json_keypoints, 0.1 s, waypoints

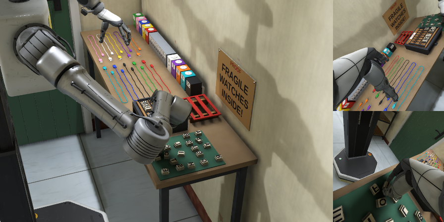R 440 -174 18, 3 -6 -100, -51 86 -7, 10, tips 15 32 134, 17 68 135, 7 47 76, -11 44 67. L 425 359 238, 0 0 -100, -91 42 0, 104, tips 9 10 133, 25 -112 135, 6 -113 135, -11 -113 131. Base. Camera 38 -1388 1048, 29 78 -56, 94 -34 0
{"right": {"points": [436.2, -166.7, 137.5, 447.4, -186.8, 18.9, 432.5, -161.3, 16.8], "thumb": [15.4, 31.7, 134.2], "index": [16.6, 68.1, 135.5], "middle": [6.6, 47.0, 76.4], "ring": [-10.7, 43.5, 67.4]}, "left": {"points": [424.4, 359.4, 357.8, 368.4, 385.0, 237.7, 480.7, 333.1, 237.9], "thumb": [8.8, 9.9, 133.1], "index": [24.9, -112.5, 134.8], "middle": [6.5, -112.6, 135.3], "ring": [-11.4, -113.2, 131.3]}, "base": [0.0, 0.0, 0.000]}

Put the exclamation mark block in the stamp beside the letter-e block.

{"right": {"points": [435.9, -166.6, 138.9, 444.7, -182.7, 19.9, 434.6, -165.4, 18.5], "thumb": [16.3, 41.2, 131.7], "index": [17.7, 60.0, 133.4], "middle": [6.6, 46.9, 74.0], "ring": [-10.8, 43.7, 66.2]}, "left": {"points": [424.5, 359.1, 358.0, 368.2, 384.3, 237.9, 480.9, 333.4, 238.1]}, "base": [0.1, 0.4, 0.000]}
